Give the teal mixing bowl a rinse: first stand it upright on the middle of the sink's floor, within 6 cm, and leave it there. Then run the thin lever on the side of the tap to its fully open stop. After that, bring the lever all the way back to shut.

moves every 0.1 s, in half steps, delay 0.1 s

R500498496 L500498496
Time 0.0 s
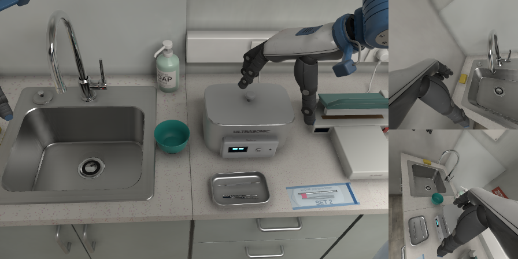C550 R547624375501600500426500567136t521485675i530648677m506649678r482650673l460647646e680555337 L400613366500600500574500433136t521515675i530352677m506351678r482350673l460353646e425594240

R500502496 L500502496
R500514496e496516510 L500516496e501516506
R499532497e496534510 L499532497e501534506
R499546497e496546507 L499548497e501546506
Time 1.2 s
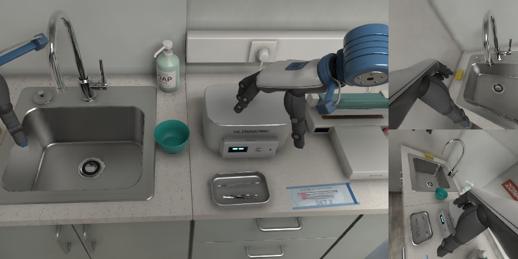C550 R547644375501600500426500567136t521484675i530648677m506649678r482650673l460647646e680576337 L400633366500600500574500433136t521515675i530352677m506351678r482350673l460353646e425614240

hold
hold
hold
R483502501t500502501i500498501m500497500r500497500l500498501
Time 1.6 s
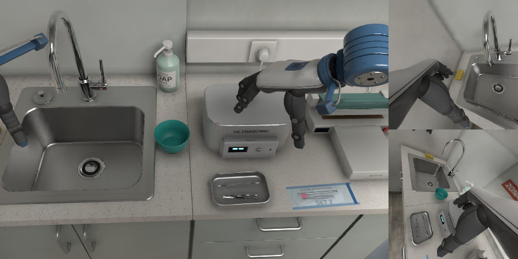C550 R547644375501600500426500567136t521484675i530648677m506649678r482650673l460647646e680575337 L400633366500600500574500433136t521515675i530352677m506351678r482350673l460353646e425614240

R465504504t500506501i500494501m500494500r500494500l500496502
R456504506t500509501i500491501m500491500r500491500l500494503
R458504507t500507501i500493500m500495500r500495500l500494503
R459504505t500505500i500499499m500495500r500495500e460468572
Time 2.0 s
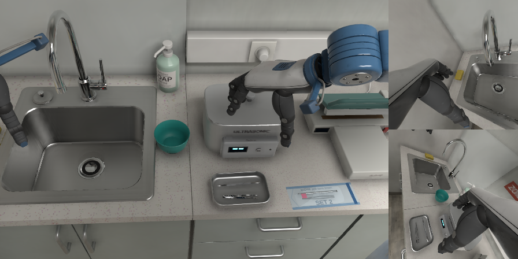C550 R539645377501600500426501567125t521493677i530638679m506641678r482641673l460641649e673574350 L400633366500600500574500433136t521515675i530352677m506351678r482350673l460353646e425614240

R458504503i500501499m500496500r500497500e455460576
R461504502t500502500m500499500l500501500e458470564
R466504502t500510501i500494500m500498500r500499500l501500500e464494543
R469502504t499500500i500499500m500499500l500499500e471528520
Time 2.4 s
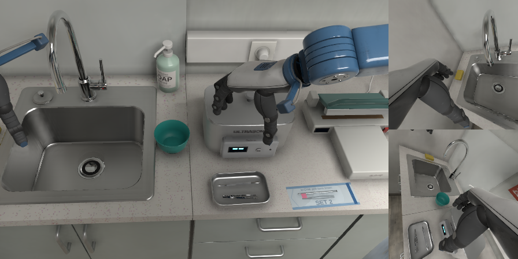C550 R531647378502600500426501567118t522498677i530637678m506638678r482638673l460640650e664568362 L400633366500600500574500433136t521515675i530352677m506351678r482350673l460353646e425614240

R469504504t500498500e474560500
R468504502e474578489
R467504501501500503500e472582485
R462506505e463586487
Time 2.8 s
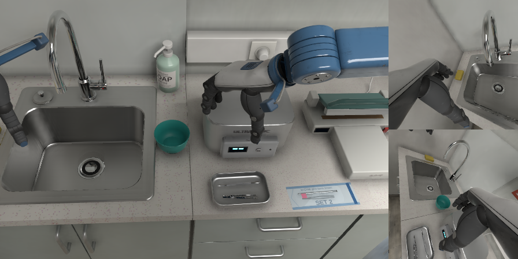C550 R525648379501600500426501567120t521496677i530637678m506637678r482638673l460638650e659581361 L400633366500600500574500433136t521515675i530352677m506351678r482350673l460353646e425614240

R449512511
R436518517
R425524522
R420532531
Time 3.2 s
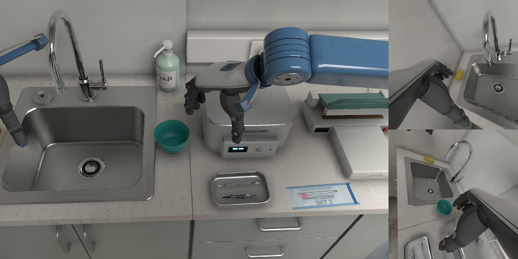C550 R512653383501600500426501567120t521496677i530637678m506637678r482638673l460638650e646599361 L400633366500600500574500433136t521515675i530352677m506351678r482350673l460353646e425614240

R420542538
R424550543
R435554544
R447556547502502504500
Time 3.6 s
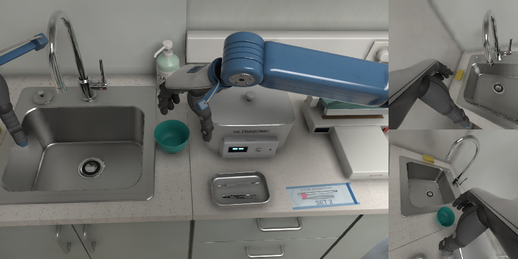C550 R496663392502600499426502567120t521496677i530637678m506637678r482638673l460638650e629612361 L400633366500600500574500433136t521515675i530352677m506351678r482350673l460353646e425614240

R462552542
R476538532
R488522519
hold
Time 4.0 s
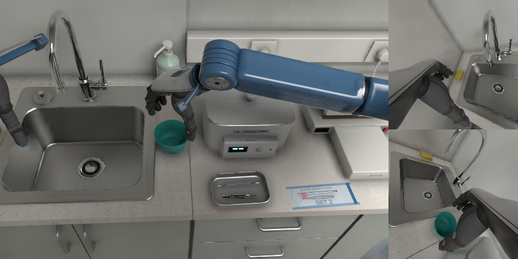C550 R489672399501600499426501567120t521496677i530637678m506637678r482638673l460638650e622617361 L400633366500600500574500433136t521515675i530352677m506351678r482350673l460353646e425614240

hold
hold
hold
hold
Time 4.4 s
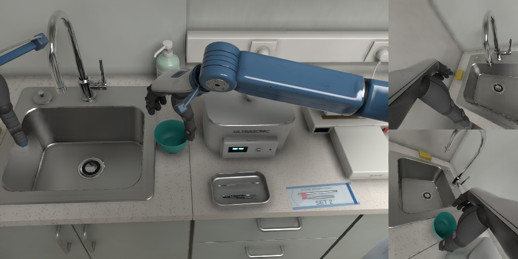C550 R490672400500600500426500568120t521496677i530637678m506637678r482638673l460638650e623617360 L400633366500600500574500433136t521515675i530352677m506351678r482350673l460353646e425614240

hold
R500496496
hold
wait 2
R500516500r500498500l500499501
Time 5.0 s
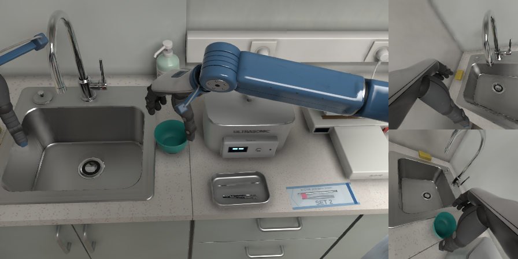C550 R490672400500600500426500568120t521496677i530637678m506637678r482638673l460638650e623617360 L400633366500600500574500433136t521515675i530352677m506351678r482350673l460353646e425614240

R499538502t500505501i500498500m500498500
R499562502t500501500i500499500
R499570502t500501500m500499500r500497500l501498501
R500564500t500506500i500497500m500498500r500495500l501496502
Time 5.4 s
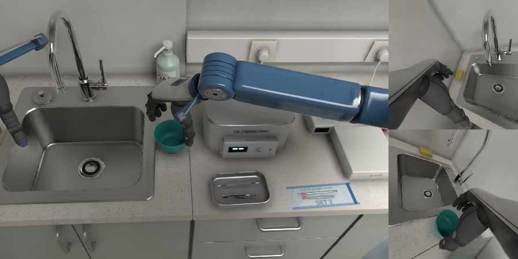C550 R489683401501600500426501567116t521498677i530636678m506636678r482636673l460637651e621620357 L400633366500600500574500433136t521515675i530352677m506351678r482350673l460353646e425614240

R501546498t500500499i500498500m500497500r500497500l500501499
R500522496501500503500t500502500i500496500m500495500r500496500l500501500
Rt500502500i500496500m500495500l500499501
Rl500495502
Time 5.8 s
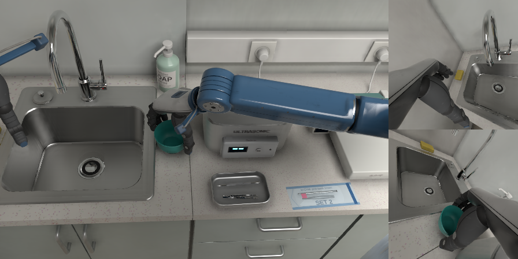C550 R489690400500600499426500567108t522501677i530631678m506631678r482631673l460637651e621622355 L400633366500600500574500433136t521515675i530352677m506351678r482350673l460353646e425614240

Rt500503500i500499500m500499500r500497500l500493503
Rt500509500i500497500m500498500r500496500l500496502
Rt500500499i500498500m500497500r500497500l500499500
Rt500502500i500496500m500495500r500495500l500495501
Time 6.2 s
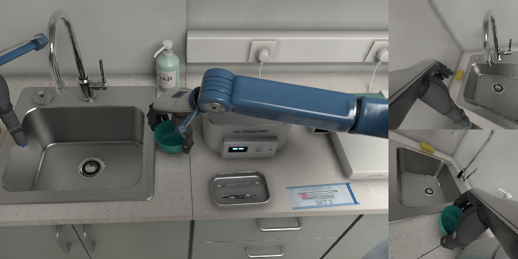C550 R489690401499600500426500567098t522508677i530628678m506628678r483627673l461628655e621622355 L400633366500600500574500433136t521515675i530352677m506351678r482350673l460353646e425614240

Rt500503500i500496500m500495500r500495500l500493501
Ri500496500m500495500r500495500l500494500
Ri500496500m500495500r500495500l500496500
Rt500498500i500496500m499500500r500495500l500496500
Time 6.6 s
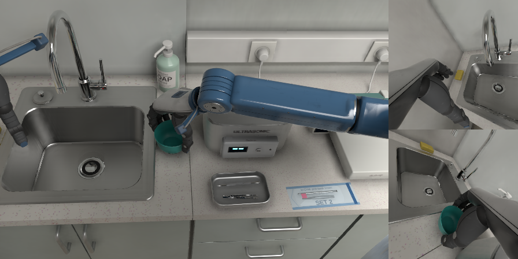C550 R489690400499600500426500567092t522510677i530624678m506623678r483621673l461620655e621622355 L400633366500600500574500433136t521515675i530352677m506351678r482350673l460353646e425614240

Ri500496500m500501500r500495500l500495500
Ri500496500m500501500r500495500
Rt500504500i500499500m500498500r499500500l500503500
Rt500512500i500496500m500496500r500502500l500505500
Rt500519500i500493500m500495500
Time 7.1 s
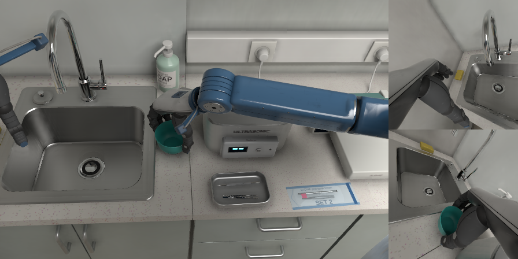C550 R489690400499600500426500567092t522508677i530621678m506622678r482616673l461618655e621622355 L400633366500600500574500433136t521515675i530352677m506351678r482350673l460353646e425614240

Ri500491500
Rt501517499i500489499m500493499r500499500l500499500
Rm500492499r500498500l500498500
hold
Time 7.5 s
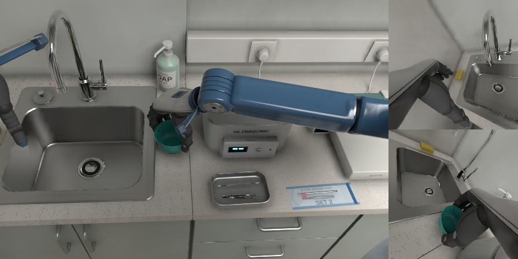C550 R489690401499600500426500567088t521512677i530621678m505622678r483617673l461619655e621622355 L400633366500600500574500433136t521515675i530352677m506351678r482350673l460353646e425614240

hold
hold
R499478497
R495456497
R472440492501494498500
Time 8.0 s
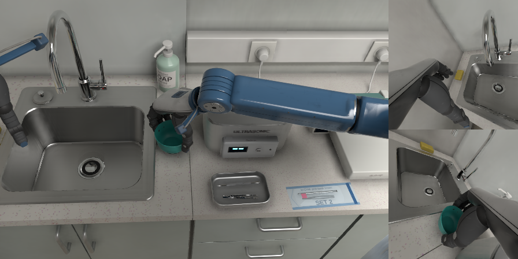C550 R489687401499600500426500567088t521511677i530620678m505622678r483616673l461618655e621621356 L400633366500600500574500433136t521515675i530352677m506351678r482350673l460353646e425614240

R445442487501490498500
R414460482500486500500
R399484480500482500500
R392500478500480500500
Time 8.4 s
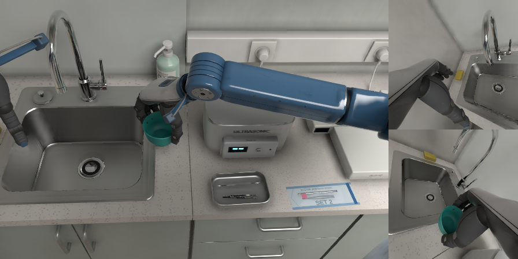C550 R476678398500600500421500562088t521511677i530620678m505622678r483616673l461618655e608623360 L400633366500600500574500433136t521515675i530352677m506351678r482350673l460353646e425614240

R390506479500482500500
R396520483502482501500e400510506
R402536487501482503500
R415558492501484503500
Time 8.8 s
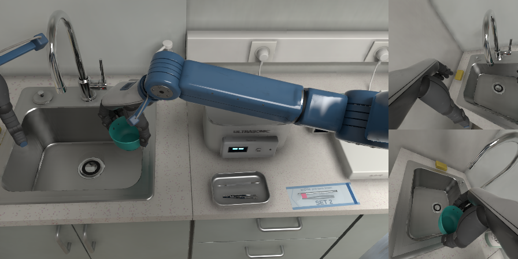C550 R454682395502600500413502550088t522511677i530620678m505622678r483616673l461618655e587625361 L400633366500600500574500433136t521515675i530352677m506351678r482350673l460353646e425614240

R427574500502488504500
R441588504502490504500
R450592509502492504500
R453592511502494504500
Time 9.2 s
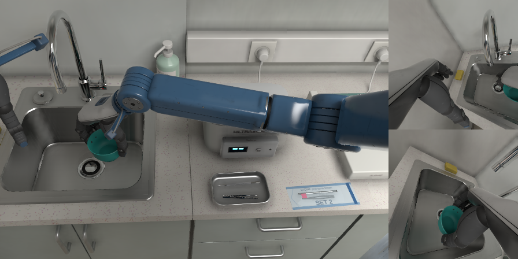C550 R439698395502600499409502541088t522511677i530620678m505622678r483616673l461618655e572627358 L400633366500600500574500433136t521515675i530352677m506351678r482350673l460353646e425614240

R453588511502496504500
R453578511
R453572511502500504500
R452566513504500505500
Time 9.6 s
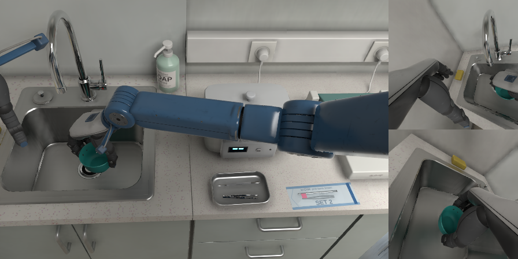C550 R429716398502600498408502538088t522511677i530620678m505622678r483616673l461618655e556627354 L400633366500600500574500433136t521515675i530352677m506351678r482350673l460353646e425614240

R452564513
R463550510
R474534508
R489516503
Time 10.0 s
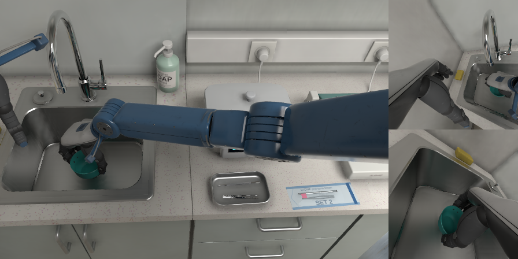C550 R420729401501600499407501538088t522511677i530620678m505622678r483616673l461618655e540624350 L399633366500600500574500433136t521515675i530352677m506351678r482350673l460353646e425614240

hold
hold
hold
L501498498
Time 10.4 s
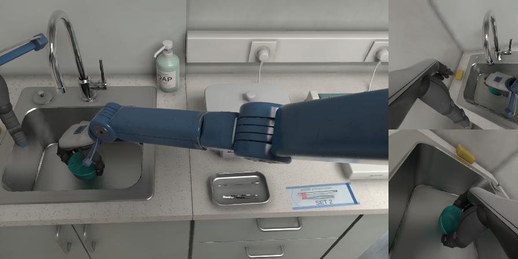C550 R419730402500600500408500538088t522511677i530620678m505622678r483616673l461618655e539624349 L400633366500600500574500433136t521515675i530352677m506351678r482350673l460353646e425614240

R501498498
R501500498
R502502497
R502504497
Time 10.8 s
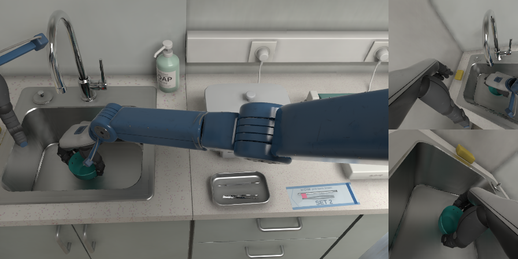C550 R419731402500600500408500538088t522511677i530620678m505622678r483616673l461618655e538624349 L400633366500600500574500433136t521515675i530352677m506351678r482350673l460353646e425614240

R502506497
R502506497
R502506497
R502494497
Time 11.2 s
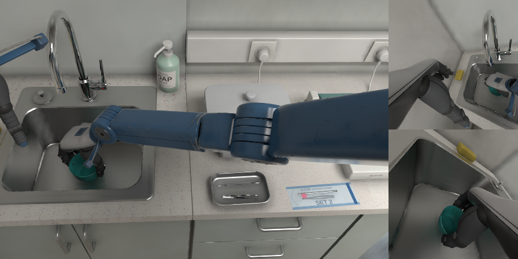C550 R419733402500600500408500538088t521511677i530620678m505621678r483616673l461618655e536623348 L400633366500600500574500433136t521515675i530352677m506351678r482350673l460353646e425614240

hold
hold
Rt502517499i499490500m501494499
hold
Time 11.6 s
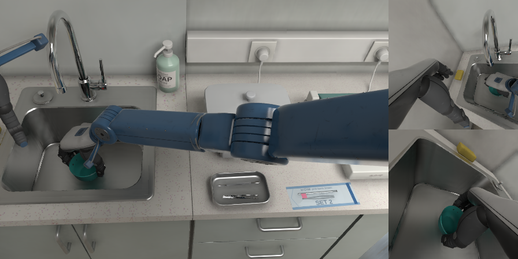C550 R419733402500600500408500538088t522511677i530620678m505621678r483616673l461618655e537623348 L400633366500600500574500433136t521515675i530352677m506351678r482350673l460353646e425614240

hold
R503496495t501514500i499491500m500495499
Rt500506500i500496500m500498500
Rt499500500i501500500m500500501
Rt500499500i500501500m500501500r500501500l500501500
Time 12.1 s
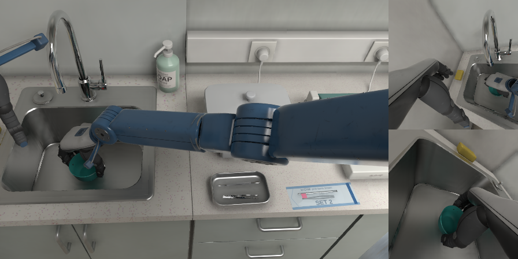C550 R419733402500600500408500538089t523511677i530621678m506622678r483616673l461618655e537623348 L400633366500600500574500433136t521515675i530352677m506351678r482350673l460353646e425614240

Rr500502500l500502500
Rt500499500i499501500m500501499l500502500
Rt500498500i500502500m500502500r500503500l500503500
Rt500494500i500507500m500506500r500507500l501503501
Rt499492500i500509500m500509500r500514500l500512497
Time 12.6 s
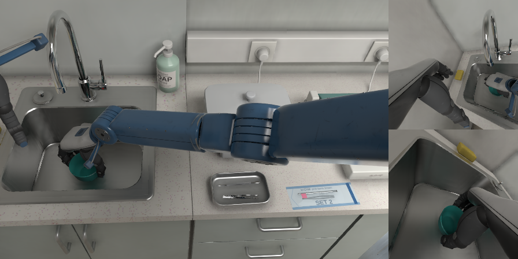C550 R419733402500600500408500538097t522507677i530625678m506625678r483620673l461623656e537623348 L400633366500600500574500433136t521515675i530352677m506351678r482350673l460353646e425614240

Rt499491500i500509500m500510500r500515500l500513496
Rm500505500
Rm500502500
hold
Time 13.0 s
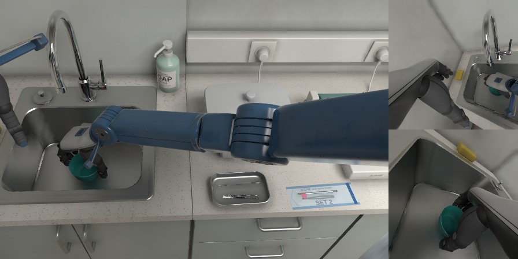C550 R419733402500600500408500538114t521498677i530634678m506634678r482635673l461636652e537623348 L400633366500600500574500433136t521515675i530352677m506351678r482350673l460353646e425614240

hold
Rt500501500
hold
R503494495
R503492495
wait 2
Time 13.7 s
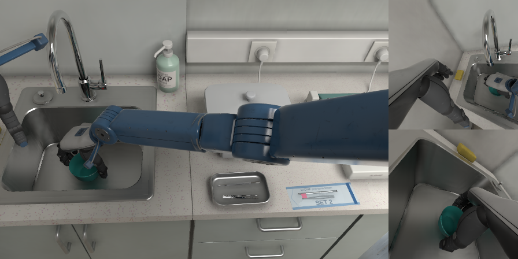C550 R419732402500600500408500538114t521499677i530634678m506634678r482635673l461636652e538624348 L400633366500600500574500433136t521515675i530352677m506351678r482350673l460353646e425614240

hold
R502474497t500499500i500501500l500501500
R504450498t500497500i500503500m500503500r500503500l500503499
R512420500500502500500i500503500
R523406498497504501500t500503500i500497500m500498500r500498500l500498501
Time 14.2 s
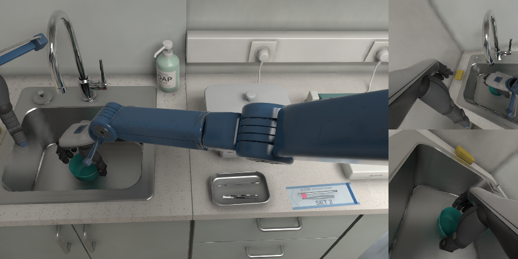C550 R419726402500600501408499538118t521497676i530636678m505636678r482637673l461637651e544625351 L399633366500600500574500433136t521515675i530352677m506351678r482350673l460353646e425614240

R546402505495510504500t500508500i500492500m500493500r500493500l500493503
R568410511494516506500t500511500i500490500m500489500r500489500l500492503
R579414521494522510500t500510500i500490500m500489500r500489500l500492503
R572410528493526512500t500510500i500490500m500489500r500489500l500492502
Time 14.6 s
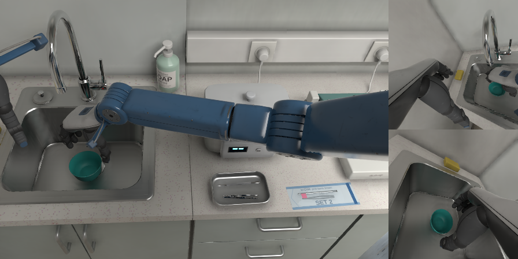C550 R429707404495600500412496547100t521506677i530627678m506627678r482628673l461630654e565628355 L400633366500600500574500433136t521515675i530352677m506351678r482350673l460353646e425614240

R562408536491528511500t500511500i500489500m500489500r500490500l500491501
R552406541491530511500t500511500i500489500m500489500r500490500l500490500
R543408548490532513500t500510500i500489500m500489500r500489500l500490499e535492512
R538408549492534514500t500510500i500489500m500490500r500489500l500490500e524492510
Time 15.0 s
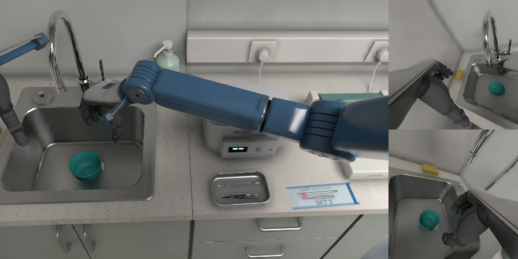C550 R441688412484599497424490565073t521519677i530613678m506613678r483615673l461617655e579629357 L400633366500600500574500433136t521515675i530352677m506351678r482350673l460353646e425614240

R535406554492534514500t500509500i500489500m500490500r500489500l500490500
R532408550492534514500t500509500i500489500m500490500r500489500l500490500
R530410554494534513500t500509500i500490500m500489500r500490500l500490500
R524414557494534513500t500510500i500495500m500495500r500495500l500495500
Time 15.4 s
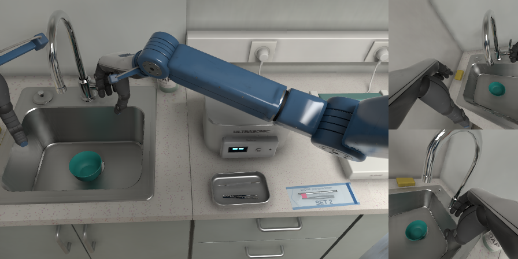C550 R447669423473596496444487582048t521530677i530599678m506600678r483600673l461604655e583628357 L400633366500600500574500433136t521515675i530352677m506351678r482350673l460353646e425614240

R507424568493534515500t500499500i500499500m500499500r500497500l500495500
R491436579493534515500t500504499i500496499m500498499
R470458583494530513500t500501500i500499500m500498500l500499500
R457478581496526510500t500501500m501500500l500499500
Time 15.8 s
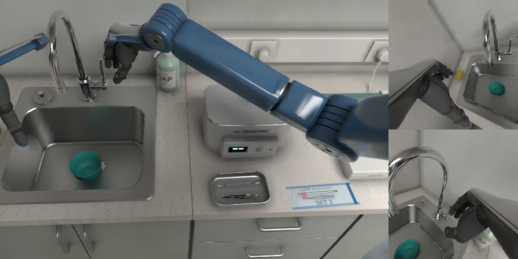C550 R447655439462592499467487593037t521536676i530593677m506595677r483596673l461598655e575627358 L400633366500600500574500433136t521515675i530352677m506351678r482350673l460353646e425614240

R457492563499520506500t500506499i500498500m500499500
R469494542501514503500t500501500i500501500
R487496518t500502500i500499500m500499500
Rt501507499i500496500m500498500
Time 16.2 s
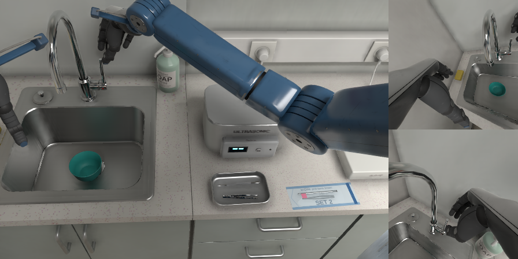C550 R439654452458591501478489597033t521539676i530593678m506594678r483595673l461597655e564624360 L399633366500600500574500433136t521515675i530352677m506351678r482350673l460353646e425614240

Rt500501500i501500500m500501500
Rt500498500i500502500m500501500
R499498497t499496501m500501500
hold
